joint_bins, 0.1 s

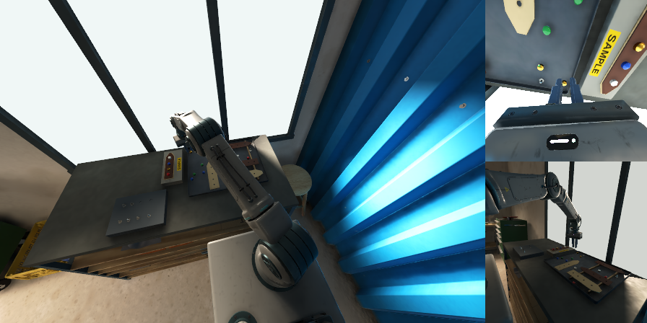R joints -25 65 -5 53 5 54 3, 721 278 83, 13 5 -99, -30 95 0, 14. Torso joints 543. Base. Camera -2 132 770, 62 -15 -77, -24 -97 0

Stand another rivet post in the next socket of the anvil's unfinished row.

134 134 129 120 129 129 123 33 128 128 128 128
